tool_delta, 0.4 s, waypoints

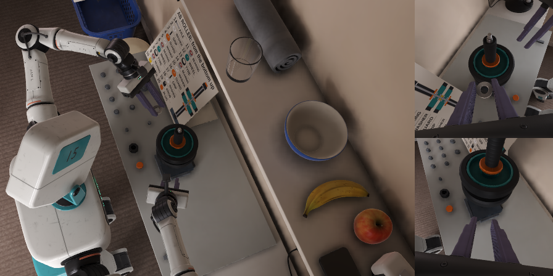R 44 1370 418, 9 79 61, 99 -1 -13, 29. L -16 1263 649, 50 80 -33, -54 0 -84, 33. Base. Camera 1586, 12 91 39, 99 -13 0

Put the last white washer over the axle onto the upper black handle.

R500500500500500500500 L599525512501502499467 B500500500
